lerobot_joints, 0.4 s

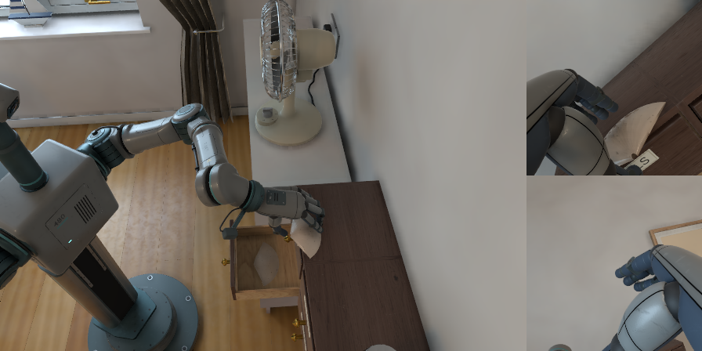R joints 150 94 108 125 -58 -59 95, 290 -208 1549, 50 86 -15, 70 -30 64, 93, tips 15 -10 122, 21 103 119, 4 105 123, -13 105 119, -28 101 98. L joints 113 28 96 73 -95 -108 99, 699 161 1285, 33 16 -93, -84 -40 -36, 66, tips 15 -7 122, 21 -88 123, 4 -88 123, -13 -89 120, -28 -89 104. Torso joints 836. Camera 835 -261 2050, -29 54 -79, 89 45 -2
{"right_j1.pos": 150.5, "right_j2.pos": 93.7, "right_j3.pos": 108.5, "right_j4.pos": 125.2, "right_j5.pos": -57.6, "right_j6.pos": -59.4, "right_j7.pos": 94.6, "right_grip.pos": 100, "right_thumb_x.pos": 14.8, "right_thumb_y.pos": -9.7, "right_thumb_z.pos": 122.0, "right_index_x.pos": 21.3, "right_index_y.pos": 103.4, "right_index_z.pos": 119.1, "right_middle_x.pos": 3.9, "right_middle_y.pos": 105.1, "right_middle_z.pos": 122.9, "right_ring_x.pos": -12.6, "right_ring_y.pos": 105.4, "right_ring_z.pos": 119.5, "right_little_x.pos": -28.4, "right_little_y.pos": 101.5, "right_little_z.pos": 98.4, "left_j1.pos": 112.9, "left_j2.pos": 28.1, "left_j3.pos": 95.7, "left_j4.pos": 73.4, "left_j5.pos": -95.2, "left_j6.pos": -107.9, "left_j7.pos": 98.5, "left_grip.pos": 71, "left_thumb_x.pos": 14.5, "left_thumb_y.pos": -7.0, "left_thumb_z.pos": 121.9, "left_index_x.pos": 20.9, "left_index_y.pos": -88.2, "left_index_z.pos": 122.9, "left_middle_x.pos": 4.1, "left_middle_y.pos": -88.1, "left_middle_z.pos": 122.6, "left_ring_x.pos": -12.8, "left_ring_y.pos": -88.5, "left_ring_z.pos": 119.5, "left_little_x.pos": -27.6, "left_little_y.pos": -89.3, "left_little_z.pos": 103.8, "t1.pos": 836.4}

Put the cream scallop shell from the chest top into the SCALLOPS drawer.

{"right_j1.pos": 150.5, "right_j2.pos": 93.7, "right_j3.pos": 108.5, "right_j4.pos": 125.2, "right_j5.pos": -57.6, "right_j6.pos": -59.4, "right_j7.pos": 94.6, "right_grip.pos": 100, "right_thumb_x.pos": 14.8, "right_thumb_y.pos": -9.7, "right_thumb_z.pos": 122.0, "right_index_x.pos": 21.3, "right_index_y.pos": 103.4, "right_index_z.pos": 119.1, "right_middle_x.pos": 3.9, "right_middle_y.pos": 105.1, "right_middle_z.pos": 122.9, "right_ring_x.pos": -12.6, "right_ring_y.pos": 105.3, "right_ring_z.pos": 119.5, "right_little_x.pos": -28.4, "right_little_y.pos": 101.5, "right_little_z.pos": 98.4, "left_j1.pos": 112.7, "left_j2.pos": 28.1, "left_j3.pos": 95.5, "left_j4.pos": 73.0, "left_j5.pos": -95.8, "left_j6.pos": -107.0, "left_j7.pos": 98.1, "left_grip.pos": 65, "left_thumb_x.pos": 14.6, "left_thumb_y.pos": -12.6, "left_thumb_z.pos": 122.1, "left_index_x.pos": 20.9, "left_index_y.pos": -82.7, "left_index_z.pos": 122.9, "left_middle_x.pos": 4.1, "left_middle_y.pos": -82.0, "left_middle_z.pos": 122.6, "left_ring_x.pos": -12.8, "left_ring_y.pos": -82.4, "left_ring_z.pos": 119.5, "left_little_x.pos": -27.6, "left_little_y.pos": -87.9, "left_little_z.pos": 105.2, "t1.pos": 836.4}
